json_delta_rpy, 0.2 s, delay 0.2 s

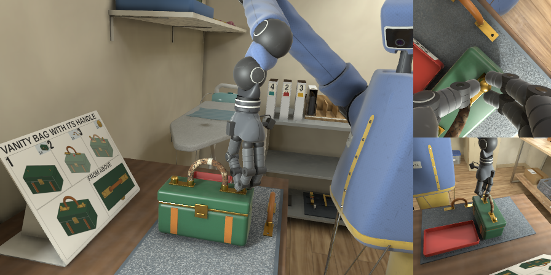R 491 255 167, 0 1 -100, -54 84 1, 5, tips 0 -14 175, 15 14 177, -15 13 177. Camera 497 1051 496, 10 -96 -27, -99 -12 5

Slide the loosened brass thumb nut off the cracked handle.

{"arm": {"position": {"x": 0.2, "y": -0.1, "z": 2.8}, "rotation": {"roll": -0.1, "pitch": 0.1, "yaw": 0.9}, "grip": 0.00}}
